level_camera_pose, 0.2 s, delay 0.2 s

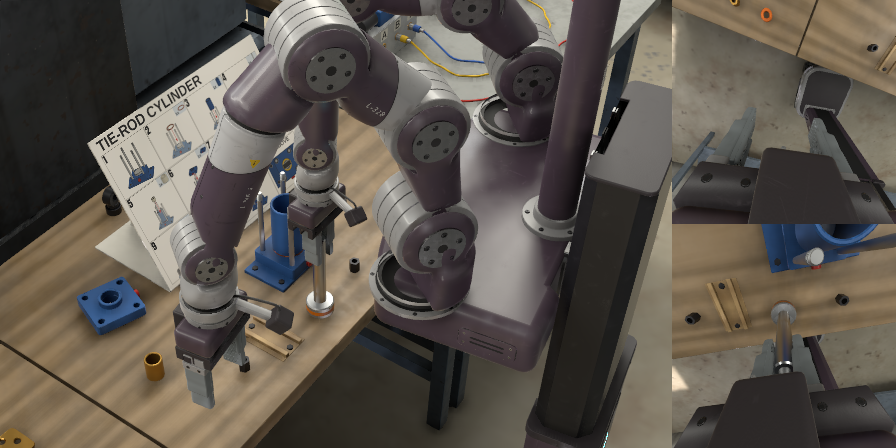R -26 1181 1225, 2 100 0, 57 -1 82, 22. L -147 1022 833, 0 100 1, 44 -1 90, 66. Base. Camera 1321, 0 67 74, 100 0 0
R493795556502600500557499582022 L463755458500600501544499590066 B500500500

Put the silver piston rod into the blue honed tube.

R493785558501600500557499582000
